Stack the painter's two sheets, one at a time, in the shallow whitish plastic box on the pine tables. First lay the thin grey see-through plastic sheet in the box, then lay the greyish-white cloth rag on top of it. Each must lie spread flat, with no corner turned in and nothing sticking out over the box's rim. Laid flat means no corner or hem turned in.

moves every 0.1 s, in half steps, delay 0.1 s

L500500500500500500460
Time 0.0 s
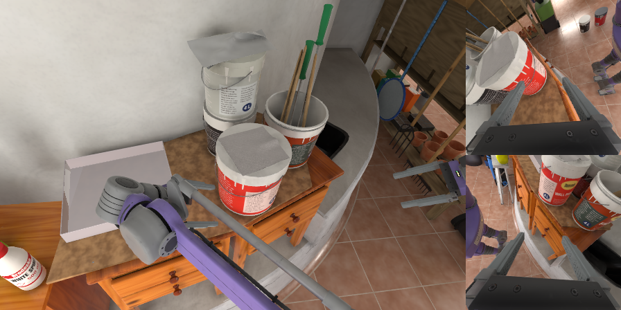C547 R622654363427566517510487599080e611611266 L496654346568563538513541410080e533611256

L499496504502498502460
L498490511507496505460
L498482519516492507460
L497474527522488510460
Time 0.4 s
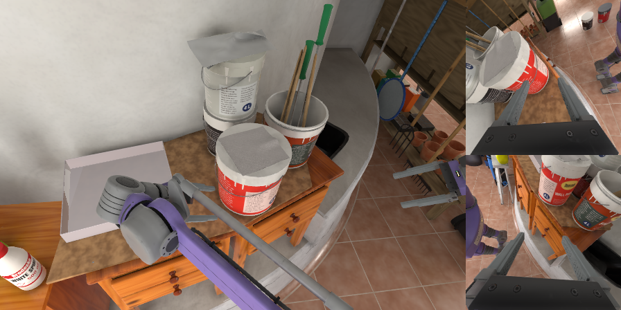C547 R622654364427566517510487599080e611611266 L496652348566563541513544411053e534611255

L495468534527486513471
L494464540530484516500
L495460544530484516500
L495458544530482516500
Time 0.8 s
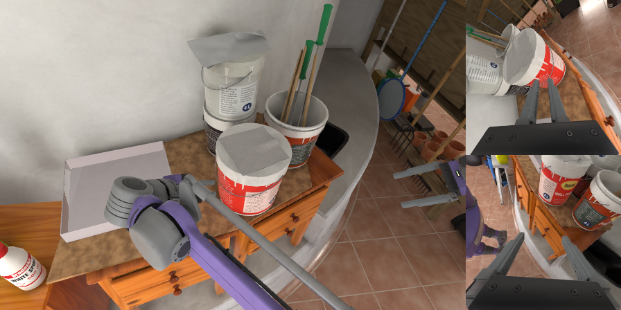C547 R622654363427566517510487599080e611611266 L495645355555559560517563424017e539611251

L493456544532482518500
L493454544532482518500
L493452546530482518500
L493448546530482518500
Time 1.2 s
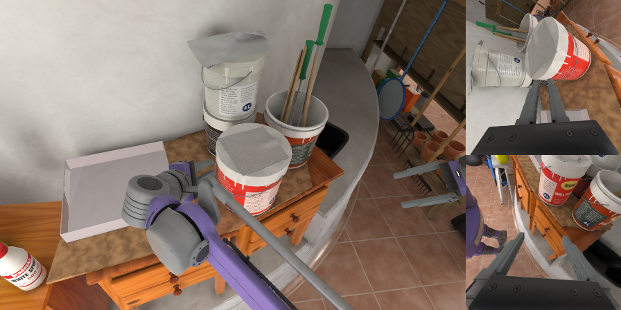C547 R622654363427566517510487599080e611611266 L493636365539549578516580442017e543612246

L491446549530482518500
L492444551530480518500
L492440553528478517500
L493438555528478517500
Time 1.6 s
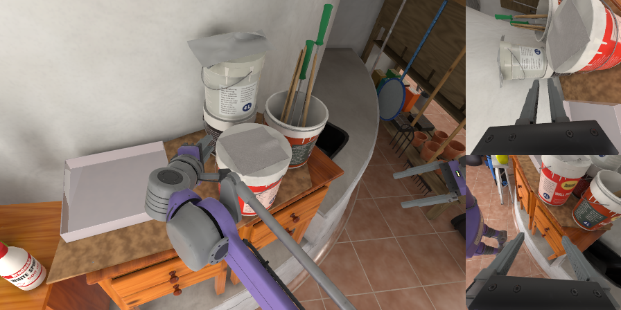C547 R622654363427566517510487599080e611611266 L492624376521535591510592462017e545613241

L492432561526476517500
L489428566524472516500
L488430570519472513500
L489438578515476511500
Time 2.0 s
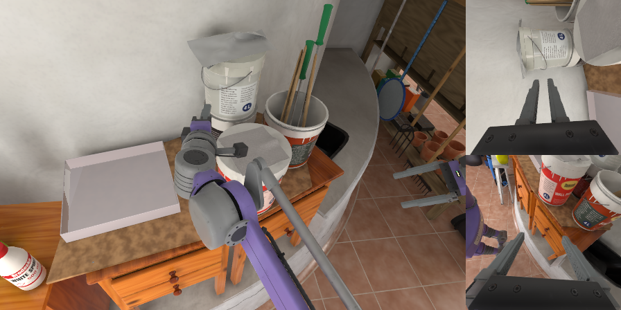C547 R622654363427566517510487599080e611611266 L489609389500520598504598480017e541612239

L490454582510482508500
L490474582505488503500
L491490567502494502500
L494496550
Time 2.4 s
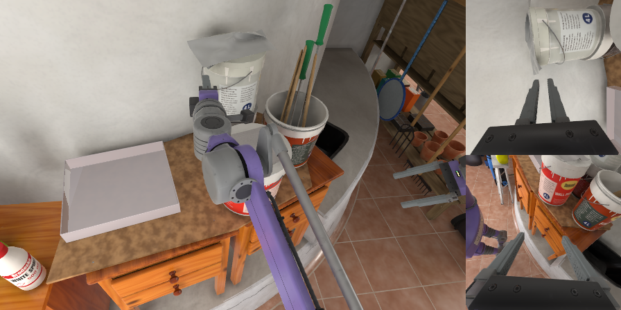C547 R622654364427566517510487599080e611611266 L487601406488515598502599485017e532611249

L496498529
hold
hold
L500500502
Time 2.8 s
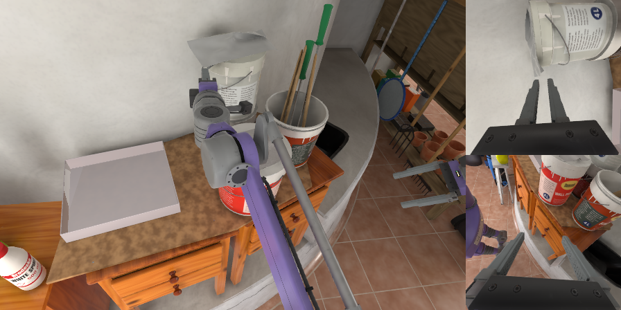C547 R622654364427566517510487599080e611611266 L486601411487514598502599486017e529611255

L497498515
L494496530
L494496540
L495498544
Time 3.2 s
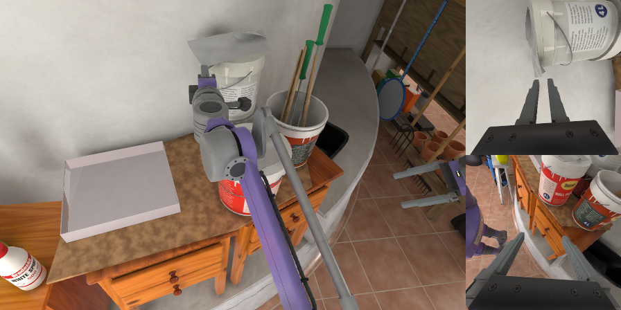C547 R622654363427566517510487599080e611611266 L486600415487514598502599486017e528611258

L494498540
L495498534
L496500529
L497500525
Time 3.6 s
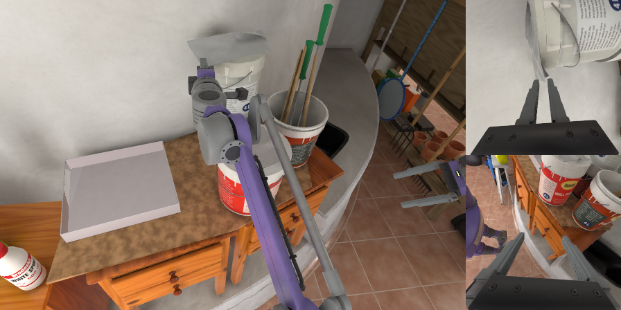C547 R622654364427566517510487599080e611611266 L484600423488514598502599486017e525613267

L499500516
hold
hold
hold
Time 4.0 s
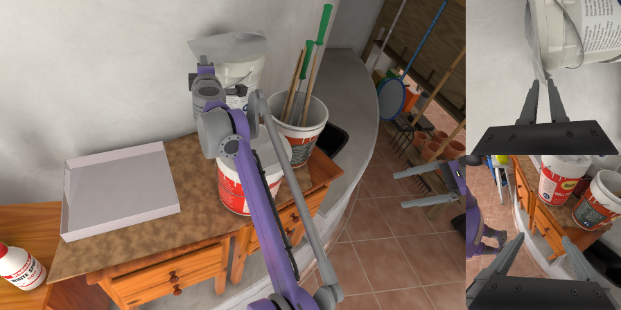C547 R622654364427566517510487599080e611611266 L484600426488514598502599486017e524614271

hold
hold
L500500500500500500483
hold
hold
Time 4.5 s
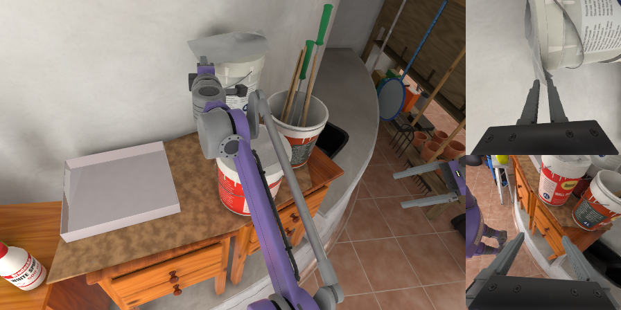C547 R622654364427566517510487599080e611611266 L484600426488514598502599486007e524614270

hold
hold
hold
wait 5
R500494500 L498492500
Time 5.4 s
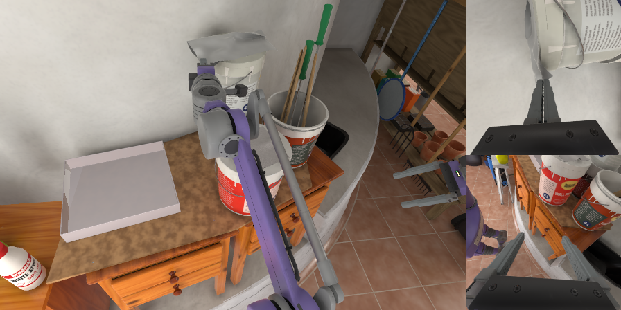C547 R622654363427566517510487599080e611611266 L484600426488514598502599486002e524614270

R500478502e498480502 L498476500502500500500e500478500
R499462504e498460502 L500460500e503454495
R499456506502500500500e496448503 L500454502e505440493
R499468504500500500500e494454501 L499470506e503448495
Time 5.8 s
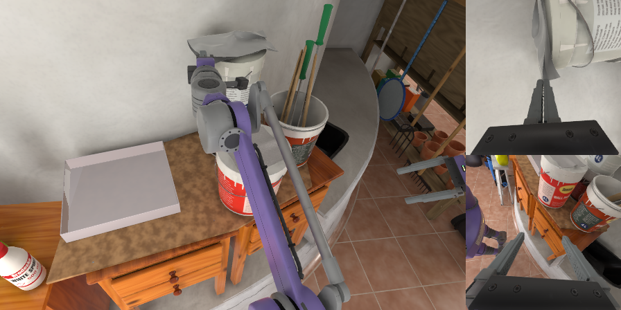C547 R622648364427566517510486598080e611607267 L484593426488513598502599487002e524609270

R501482496e496470501 L500486502498500500500e503466495
R500498492 L501502496
hold
hold
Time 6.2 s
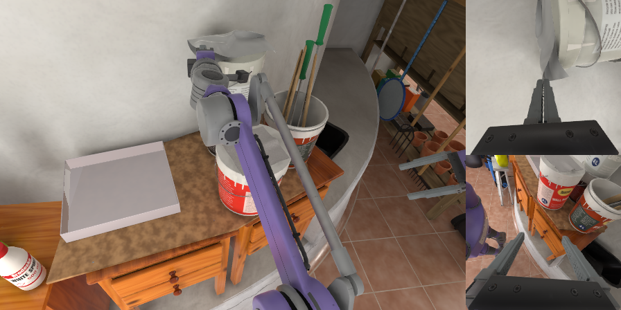C547 R622646364427566517510486599080e610600267 L484591427487514598502599486002e525601269

hold
hold
hold
hold
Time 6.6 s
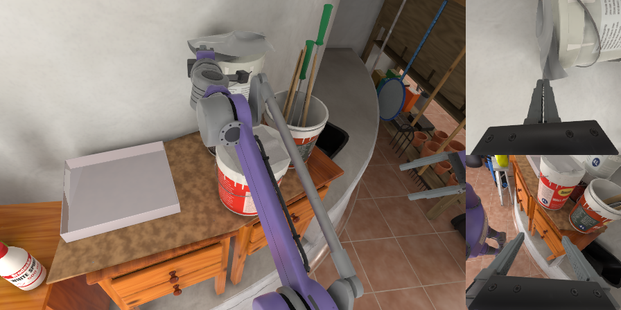C547 R622645364427566517510486599080e610601267 L484591426488514598502599486002e524602269

hold
hold
hold
hold
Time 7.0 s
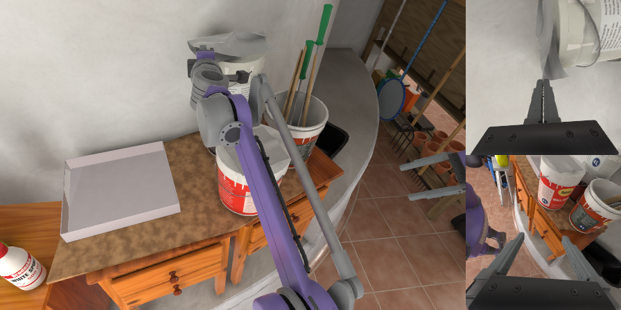C547 R622645363427566517510486599080e610601267 L484591426488514598502599487002e524602269

hold
hold
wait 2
R500500500500500500470 L492486491
L483472479
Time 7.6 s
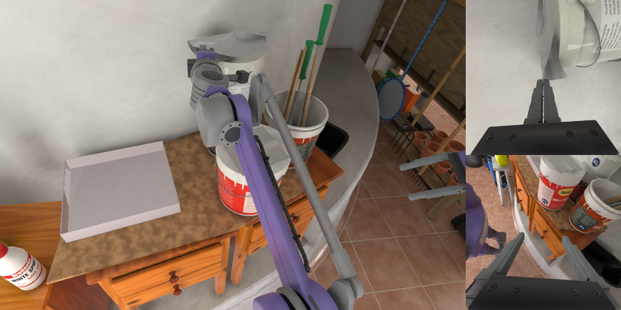C547 R622645364427566517510486599080e610601267 L484590426488514598502599486002e524602269

R489502496502504502500 L471464459
R472504493507508505500 L460462441498502498500
R453504489514512509500 L447468421
R436504486517516515500 L439476410496500501500
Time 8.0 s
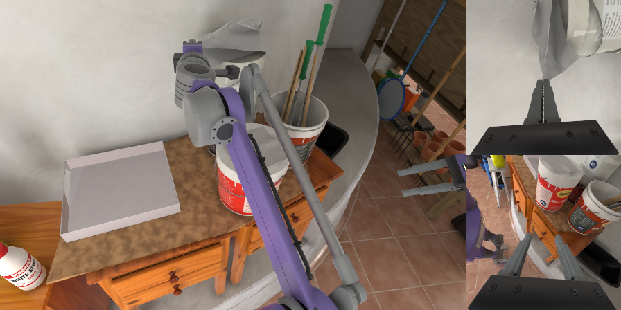C547 R619646363426564522515483597050e608601264 L477583416489515598502599485002e525601266

R423506483520518518500 L438484406496500499500
R417508482521518522500 L443490408493498495500
R410508479522516526500 L447498409486494491500
R408508478520514529500 L454508413477490486500
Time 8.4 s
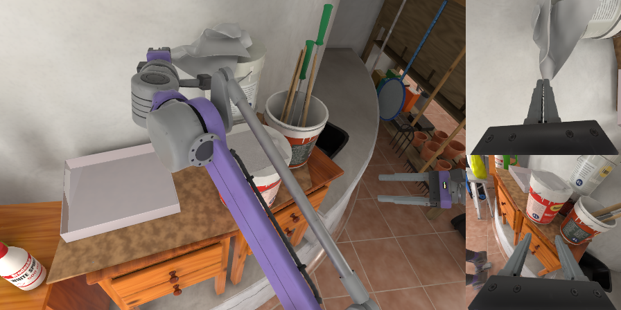C547 R602647359422548540530473591050e599604248 L465580396488519597504598481002e529601259

R405508476517512531500 L466516423472486481500
R405508474513506534500 L477522437469484480500
R405508474511500536500 L486524450470482482500
R405508474507496537500 L491526457470482482500
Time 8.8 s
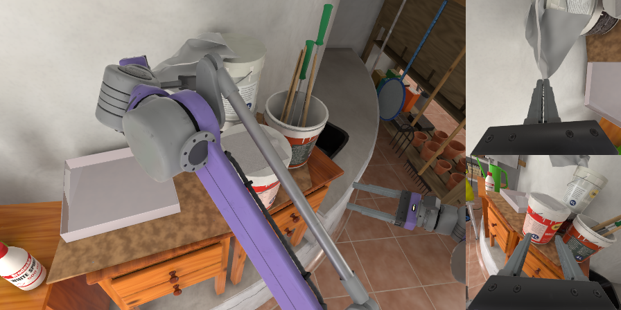C547 R581649354417524550543471586050e598610230 L458584380483540590520591463002e531601258

R405508474503490536500 L494528458470478484500
R403508477499486535500 L492528459473476485500
R402510479497482533500 L492526459473474489500
R402512481496480529500 L493526456474472491500
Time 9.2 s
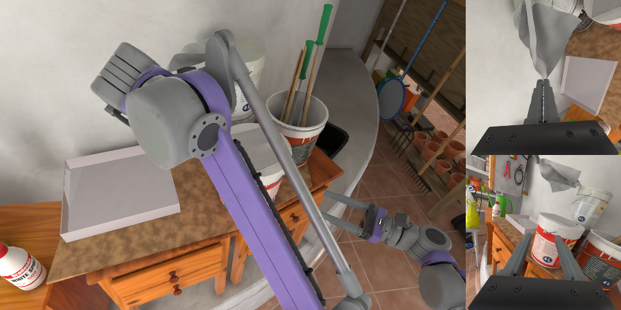C547 R561651349410500543543481588050e611610227 L456589371475560576537579450002e529601260

R403512483493480528500 L493528455476470493500
R401512485493480524500 L490528451479468496500
R402514489494480520500 L490528449482464502500
R405516493493480518500 L490526449485464505500
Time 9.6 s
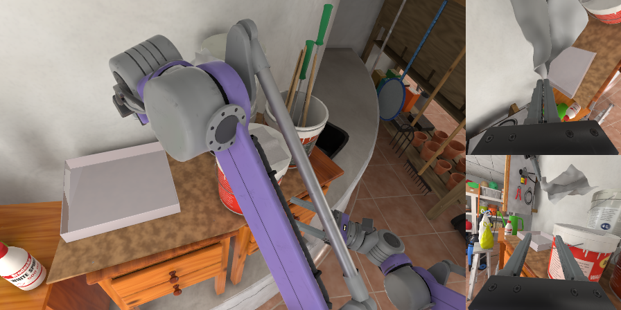C547 R540654345406483531532493594050e621602248 L455595361463572558551568448002e529601259

R405518497495482515500 L491522453489466508500
R406518499496484511500 L490518459494470511500
R408518500498486509500 L492512469498478511500
R413518501499488506500 L494508479502486508500
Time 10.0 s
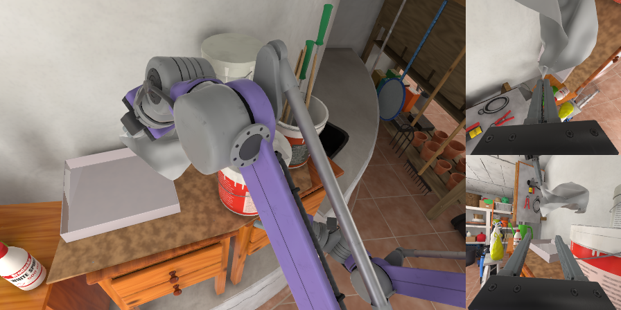C547 R521657344406474520521499598050e614601275 L453599352446572543558569456002e534601253

R417518504499490506500 L496504491501492504500
R424518505499492504500
R440514504500494502500
R460508502500496502500
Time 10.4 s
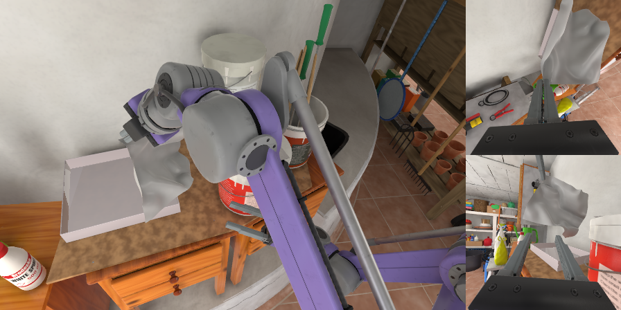C547 R504661345406470514515501599050e602605290 L452600350442571540558571459002e535601250

R482504500
R494502501
hold
hold
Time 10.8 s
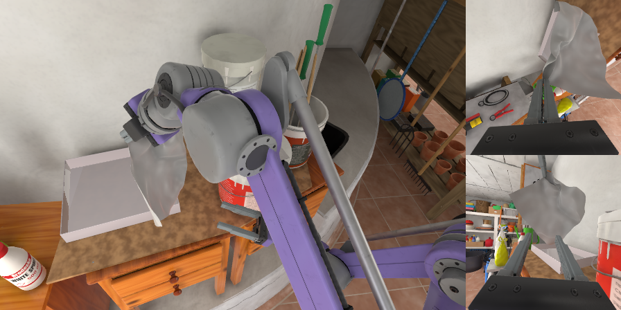C547 R500662345406469513514501599050e598607294 L452600350442571540558571459002e535601250

hold
hold
hold
hold
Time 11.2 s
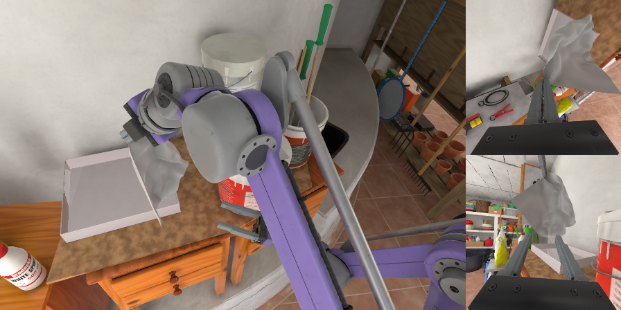C547 R500662345406469513514501599050e598607294 L452600350442571540558571459002e535601250

hold
hold
hold
hold
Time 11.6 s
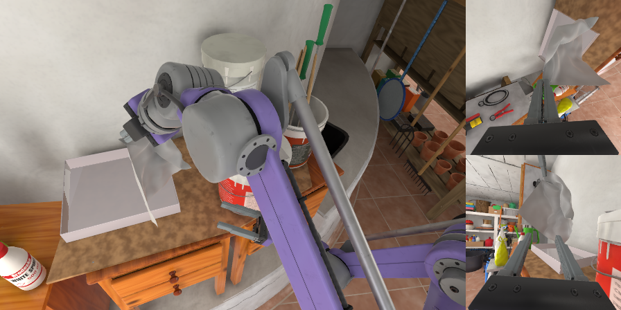C547 R500662345406469513514501599050e598607293 L452600350442571540558571459002e535601250

hold
hold
hold
hold
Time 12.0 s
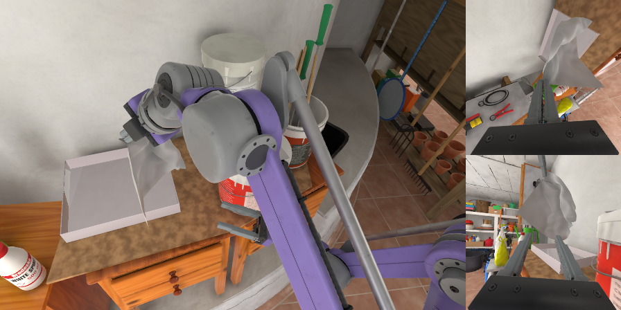C547 R500662345406469513514501599050e598607293 L452600350442571540558571459002e535601250

hold
hold
hold
hold
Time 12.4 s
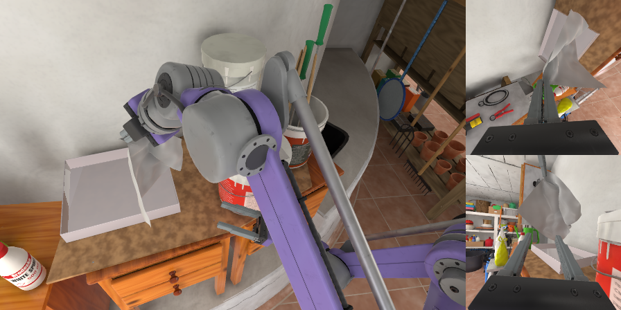C547 R500662345406469513514501599050e598607293 L452600350442571540558571459002e535601250

hold
hold
hold
hold
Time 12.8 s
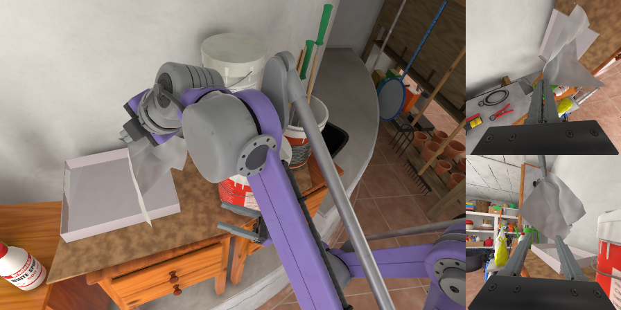C547 R500662345406469513514501599050e598607293 L452600350442571540558571459002e535601250

hold
hold
hold
hold
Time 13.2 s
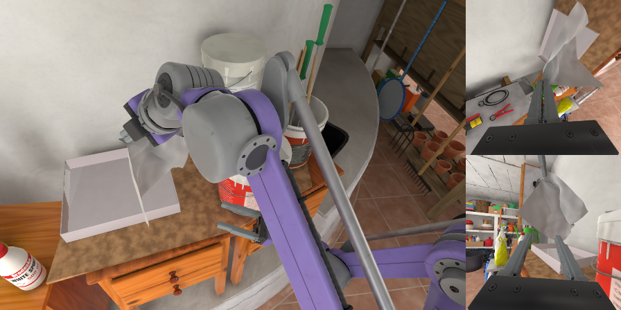C547 R500662345406469513514501599050e598607293 L452600350442571540558571459002e535601250

hold
hold
hold
hold
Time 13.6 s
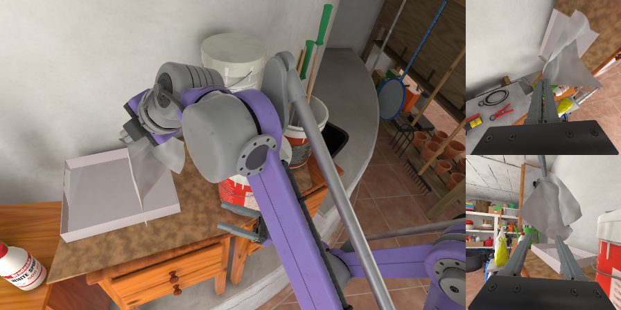C547 R500662345406469513514501599050e598607293 L452600350442571540558571459002e535601250

hold
hold
hold
hold
